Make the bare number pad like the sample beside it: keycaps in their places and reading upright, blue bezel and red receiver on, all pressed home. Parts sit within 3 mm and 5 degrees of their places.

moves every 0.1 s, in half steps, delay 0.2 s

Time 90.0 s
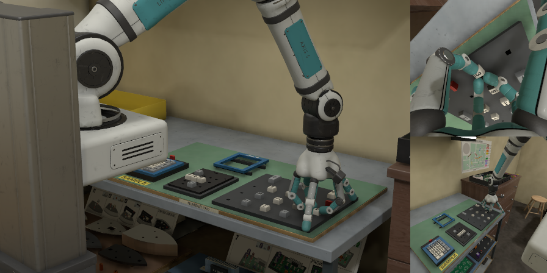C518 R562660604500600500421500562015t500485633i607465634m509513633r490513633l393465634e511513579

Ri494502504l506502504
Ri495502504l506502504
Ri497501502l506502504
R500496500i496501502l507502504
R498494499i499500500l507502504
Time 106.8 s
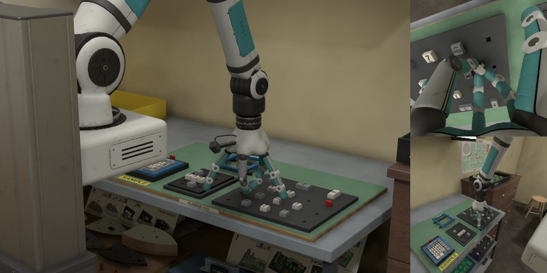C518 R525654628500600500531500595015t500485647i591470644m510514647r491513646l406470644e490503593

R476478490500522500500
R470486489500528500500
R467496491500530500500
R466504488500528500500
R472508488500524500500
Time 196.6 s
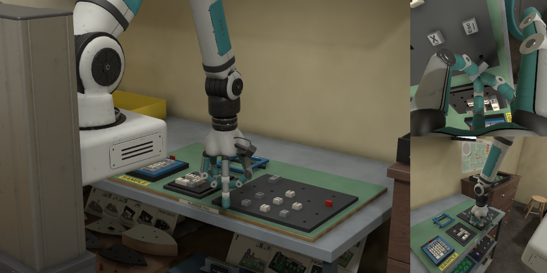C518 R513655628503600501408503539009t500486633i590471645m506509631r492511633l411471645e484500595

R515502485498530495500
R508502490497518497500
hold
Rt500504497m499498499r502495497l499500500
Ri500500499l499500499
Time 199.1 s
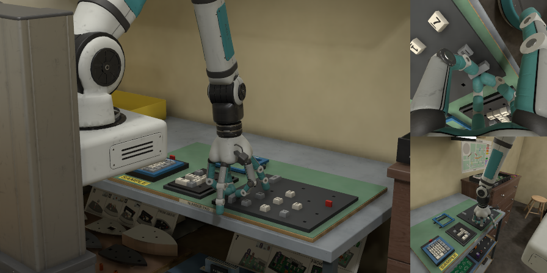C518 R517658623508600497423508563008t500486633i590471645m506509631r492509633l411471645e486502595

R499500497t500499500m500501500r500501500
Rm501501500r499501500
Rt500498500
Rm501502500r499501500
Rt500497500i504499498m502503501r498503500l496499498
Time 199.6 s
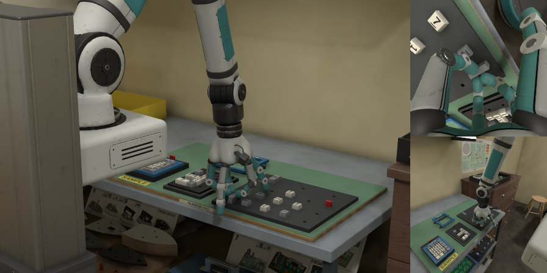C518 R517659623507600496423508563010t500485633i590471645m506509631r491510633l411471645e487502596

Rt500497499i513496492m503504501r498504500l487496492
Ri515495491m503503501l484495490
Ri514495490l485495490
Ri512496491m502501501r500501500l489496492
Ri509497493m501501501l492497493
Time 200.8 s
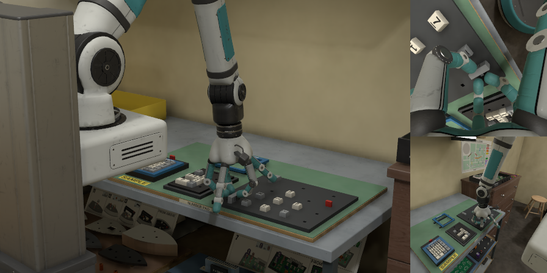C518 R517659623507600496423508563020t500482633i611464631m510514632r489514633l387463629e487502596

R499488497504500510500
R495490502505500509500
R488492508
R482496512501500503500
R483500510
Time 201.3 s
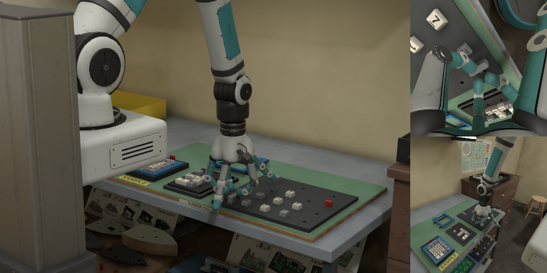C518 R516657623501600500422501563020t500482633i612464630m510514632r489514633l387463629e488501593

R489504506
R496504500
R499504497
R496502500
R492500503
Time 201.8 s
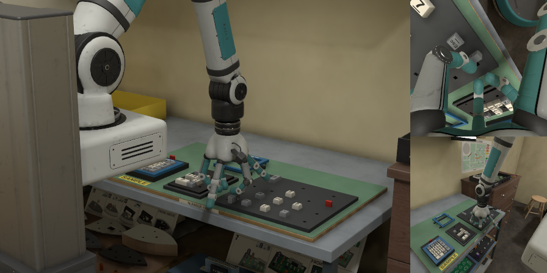C518 R513657626500600500422500563020t500482633i612464630m510514632r489514633l387463629e486501595

R492500503t500500501
R491500505
R490500504
R492500503
R495500502
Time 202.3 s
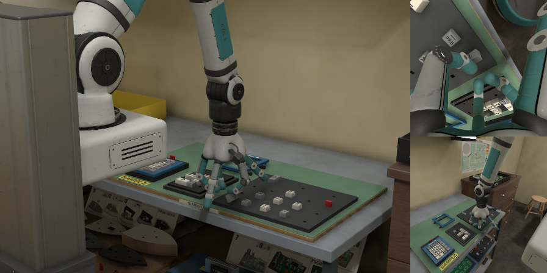C518 R511658627500600500422500563019t500483632i612464630m510514632r489514633l387463629e485501596

Rt500499501
R499496497
R499490497
R501484498
R501482498
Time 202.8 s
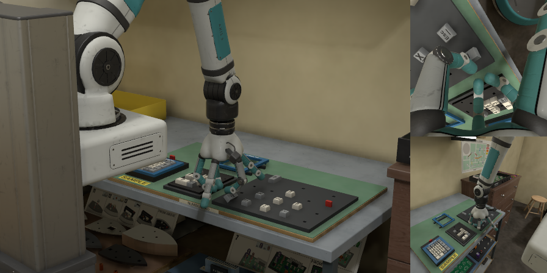C518 R510658628500600500422500563019t500482633i612464630m510514632r489514633l387463629e484501597

hold
R499496497
hold
hold
R505492493
R508486490
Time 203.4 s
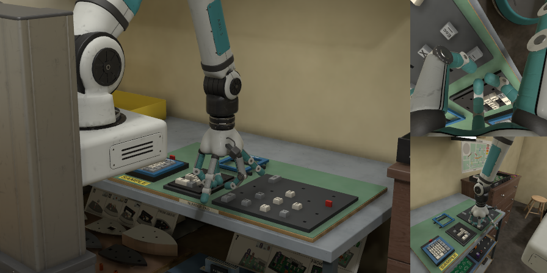C518 R510655628500600500422500563020t500482633i612464630m510514632r489514633l387463629e483500595

R512484488
R514484488
R512490488
R510496491500498500500
R507498494
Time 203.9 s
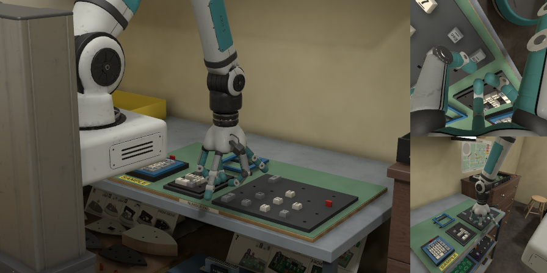C518 R512652626500600500422500563020t500482633i612464630m510514632r489514633l387463629e483498592

hold
hold
hold
R499508497
R499518497
R499526497
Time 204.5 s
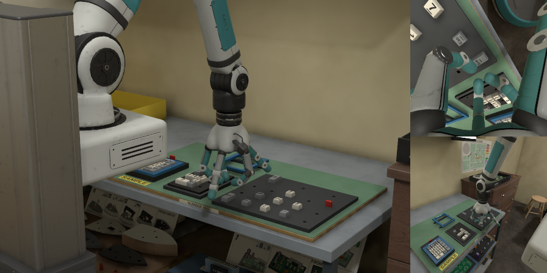C518 R513652625500600500422500562020t500482633i612464630m510514632r489514633l387463629e484497592

R499526497
R499522497
R501518498
R501512498
R501506498
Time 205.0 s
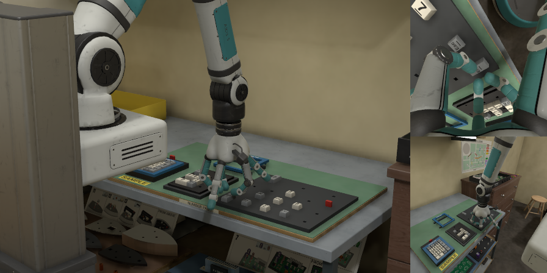C518 R513658625500600500422500562020t500482633i612464630m510514632r489514633l387463629e487502595

hold
hold
Rt500502500i501499499m499499500r502498500
Rt500505500m497496500r503496500
Rt500505500r503496500
Rt500506500m499498500
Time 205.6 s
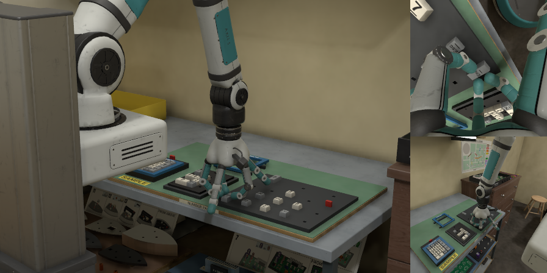C518 R513660625500600500422500562019t500482633i612464630m510514633r489514633l387463629e488503596

R499500497t500502498m499498498r501498498
Rt500504495i498501502m498496496r503496495l502501502
Rt500506494i494502505m497495495r503494495l506502505
Ri493503506l507502506
Ri494502505l506502505
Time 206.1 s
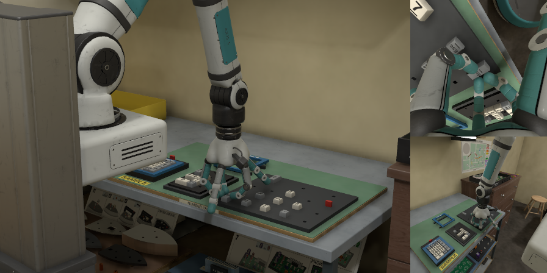C518 R513660625500600500422500562015t500484634i612463630m509513633r491513634l387463630e488503596

Ri494502505l506502505
Ri494502505l506502505
Ri494502504l506502504
R501496498
R501494498
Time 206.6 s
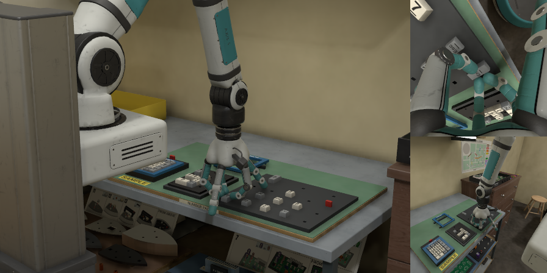C518 R513660625500600500422500562015t500484633i603466637m509513633r492513633l397466637e488503596

R501492498i495501503m499495497r501495497l505502503
R499488497i494502504l506502504
R499484497
R498482499
R488476508
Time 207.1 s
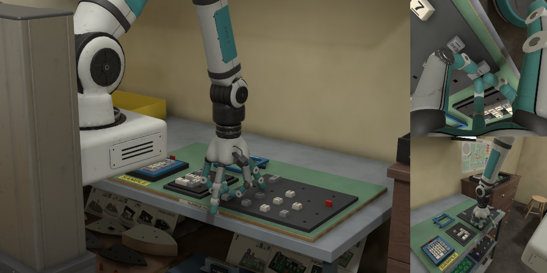C518 R513659625500600500422500562015t500484633i596469642m509513633r492513633l404469642e487502595

R475470522i500500499r501494497
R463474537l499500499
R455482546
R451492551t500507495i497501501r500494497l500500499
R451502549i496501502l502500501
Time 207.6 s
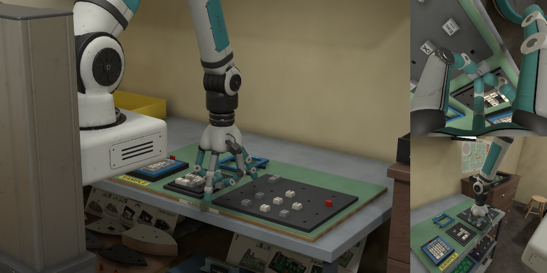C518 R508652630500600500422500562015t500484633i592470644m509513633r492513633l407470644e481498595

R460508539l503501501
R471510529l504501502
R486508514
R497504503
R501502498
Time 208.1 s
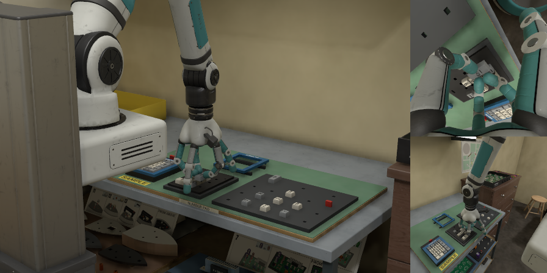C518 R497653643500600500422500562015t500484633i589471645m509513633r492513633l409471645e474500602

hold
Rm500494497
hold
Rt500508493m500493496r500493496
R500502496t500509492m499492495r501492495
R500506496t500510492
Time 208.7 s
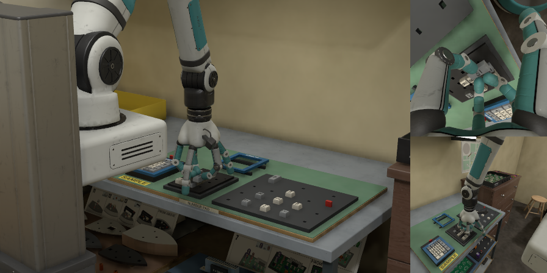C518 R496654643500600500422500562015t500484633i589471645m509513633r492513633l411471645e475501602

R501508498
R501506498r500492495
R499506497
R499506497
R501506498
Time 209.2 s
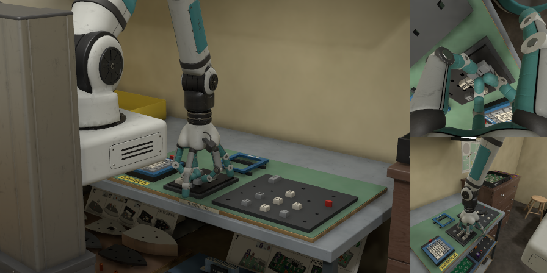C518 R496656643500600500422500562015t500484633i589471645m509513633r492513633l411471645e475502603

R499506497
R499508497
R499510497
R499510497
R499510497
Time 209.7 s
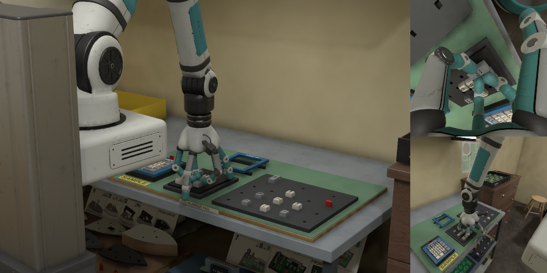C518 R496658643500600500422500562015t500484633i589471645m509513632r492513632l411471645e476503604

Rm500492496r499492496
hold
hold
hold
R499502497t500506497m500496499r499496499
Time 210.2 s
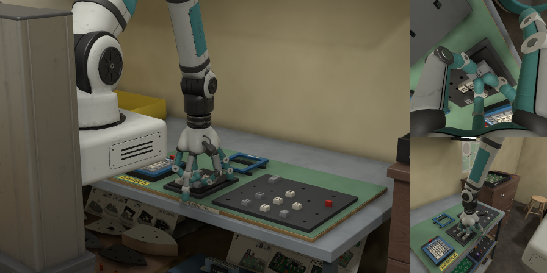C518 R496658643500600500422500562015t500483633i589471645m509512632r492512632l411471645e476503605

R499498497t500501500m500500501r500500501
R499496497t500499500m500501500r500501500
Rm501501500r499501500
R501492498t500498499r499501499
R501488498t500499500m501501500
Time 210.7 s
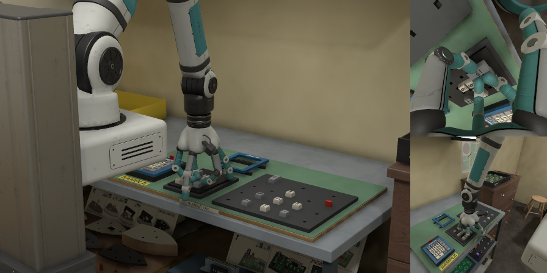C518 R496658643500600500422500562015t500483633i589471645m509513632r492513632l411471645e476503605

Ri507498497r499501500l493498496
Ri515495491m501501500l487496492
Ri515495491r499501501l484495490
Ri513496491l487496491
Ri511497491l490497493
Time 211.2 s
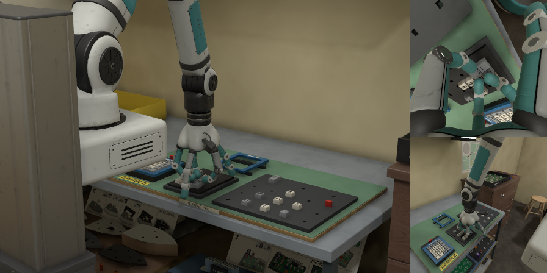C518 R496657643500600500422500562018t500482633i598468641m510514632r490514632l403468641e475502604

R499492497i508498493l492498494
R496488498502500501500i506498495l494498495
R493490501504500506500t500500499
R488496504509500510500l498499498
R487498505510500513500
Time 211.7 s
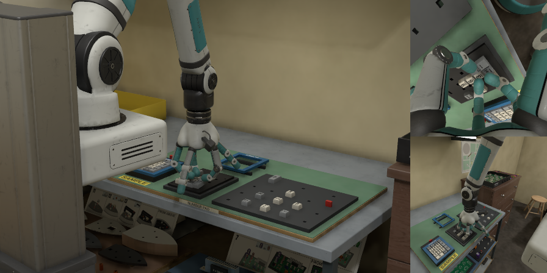C518 R496655644499600501421499562019t500482633i612464629m510514632r490514632l389464631e475501603

R489500506509500510500
R494504504506500507500
R498508499
R501506498
R503504499
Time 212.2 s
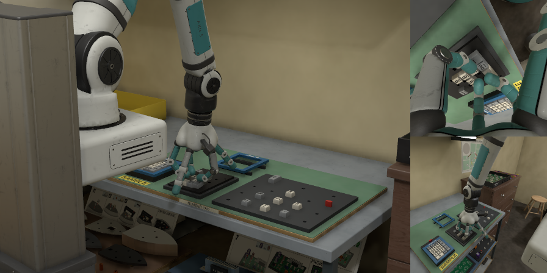C518 R493656645491599507422488562019t500482632i613463629m510514632r490514632l387463629e477502602

R501506498t500500501
R501508498
R500512496t500498503
R500516496500500500500t500497504
R497516497t500496505
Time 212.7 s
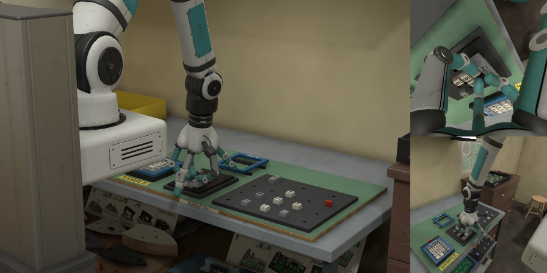C518 R493657646491599507422488562017t500485630i613463629m510514632r490514632l387463629e477503603

R497514497t500495506
Rm500501501
Rt500494507
Rt500493508m501501501r499501501
hold
R497508497t500492509
R497492497t500491509m501501501
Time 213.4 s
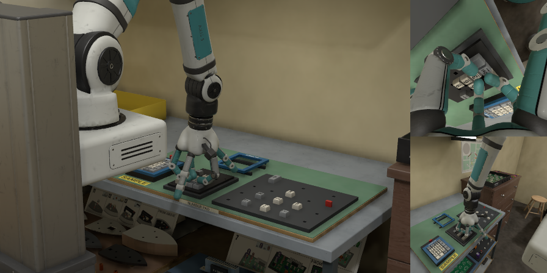C518 R494658646491599507422489562017t500485630i613463629m510514632r490514632l387463629e478504604

R498476495499504502500
R511470483500520500500t500492506
R528472470499540497500t500499500
R545478456497566497500t500504496m500499500r500499500
R556484443494586498500t500506495
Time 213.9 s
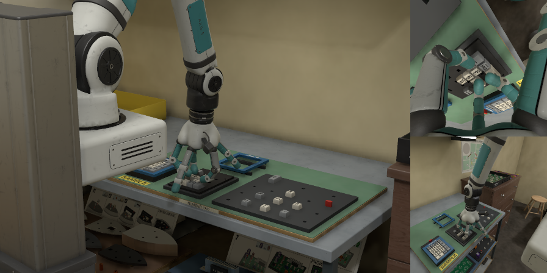C518 R495654644492599508429489570024t500476639i613463629m511515633r489515633l387463629e477501601

R565490438494594498500t500504496
R565498438492596499500
R568500437492598499500t500501499
R568500435491600501500
R561500443493588501500
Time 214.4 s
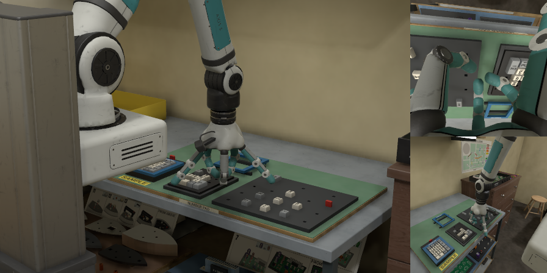C518 R512651628500600505504495600020t500482633i613463629m511514633r489514633l387463629e482497592

R544500458496566500500
R523500475497540501500
R509500489
hold
hold
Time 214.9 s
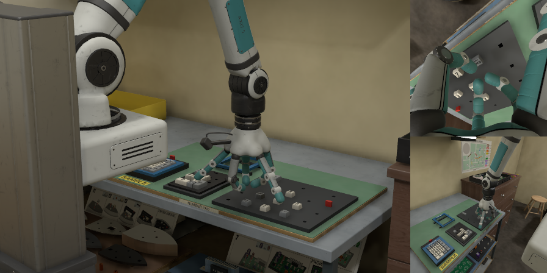C518 R524652617500600500562500579020t500482633i613463629m511514633r489514633l387463629e489498587

R498500499
R498508499
R500518500
R501524498
R501526498
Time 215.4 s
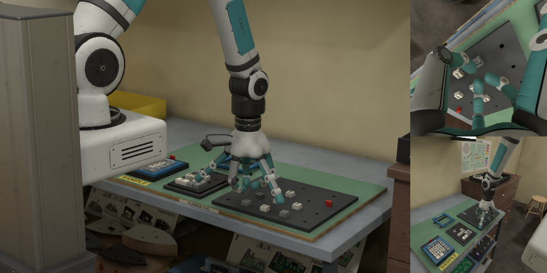C518 R524653617500600500561500579020t500482633i613463629m511514633r489514633l387463629e490499587

R499524497
R499518497
R499512497
R501506498
hold
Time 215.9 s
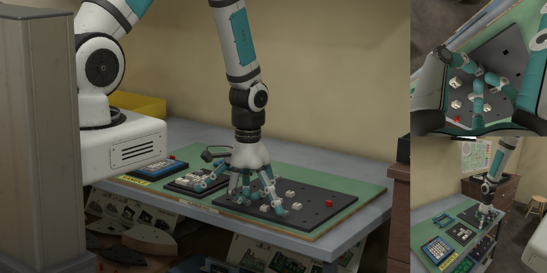C518 R524660617500600500561500579020t500482633i613463629m511514633r489514633l387463629e493503590

R499500497
Rt500502500m498499500r501499500
Rt500505500m496496500r503496500
Rt500505500
Rt500505500m497496500r503496500
Rt500502498m499498498r502499498
